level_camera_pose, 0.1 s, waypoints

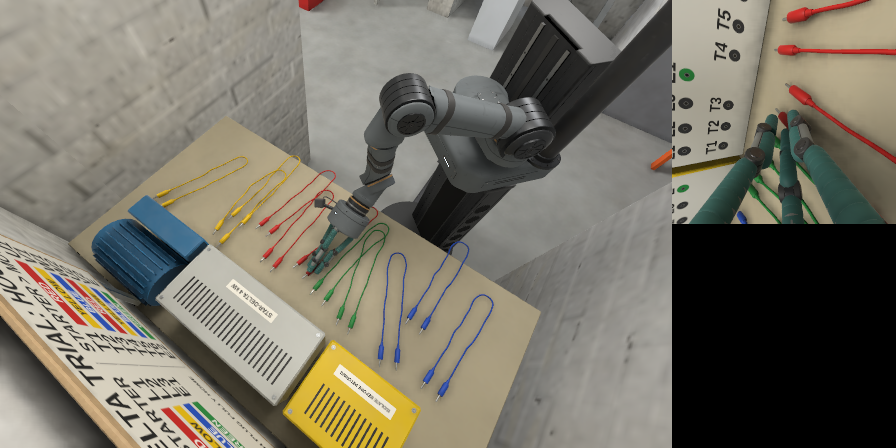R -40 811 269, -55 57 -61, -45 41 79, 17. Base. Camera 831, 2 90 45, 100 -3 0
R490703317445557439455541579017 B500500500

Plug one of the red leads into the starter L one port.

R490703317445557439455541579000
